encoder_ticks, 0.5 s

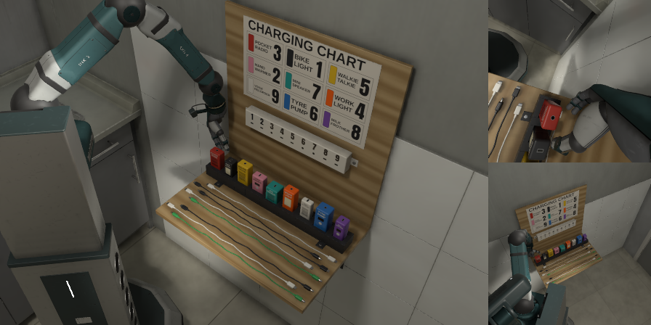R joints 69 47 102 22 -88, 211 -484 953, -53 -31 -79, 79 18 -59, 60, tips 15 9 124, 21 84 125, 4 84 125. Torso joints 784. Base. Camera -1007 -406 1989, 73 -9 -67, -12 -99 0
2832,2581,3211,2303,1048,60,15,9,124,21,84,125,4,84,125,784,0,0,2048

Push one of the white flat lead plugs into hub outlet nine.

2890,2683,3103,2336,892,60,15,9,124,21,85,125,4,85,125,784,0,0,2048
